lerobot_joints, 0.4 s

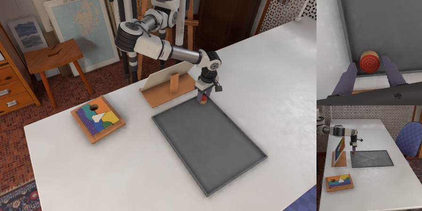R joints 51 105 -106 132 -89 68 63, 587 68 39, 0 0 -100, 27 -96 0, 51. Torso joints 575. Base. Camera 1191 -417 852, -60 24 -77, 38 93 -1
{"j1.pos": 51.4, "j2.pos": 105.2, "j3.pos": -105.9, "j4.pos": 132.0, "j5.pos": -88.9, "j6.pos": 68.2, "j7.pos": 62.8, "grip.pos": 46, "t1.pos": 575.2, "forward.pos": 0.0, "left.pos": 0.0, "turn_left.pos": 0.0}

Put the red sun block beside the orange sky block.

{"j1.pos": 51.3, "j2.pos": 104.8, "j3.pos": -106.6, "j4.pos": 131.9, "j5.pos": -89.7, "j6.pos": 67.9, "j7.pos": 63.0, "grip.pos": 10, "t1.pos": 575.2, "forward.pos": 0.0, "left.pos": -0.2, "turn_left.pos": 0.0}
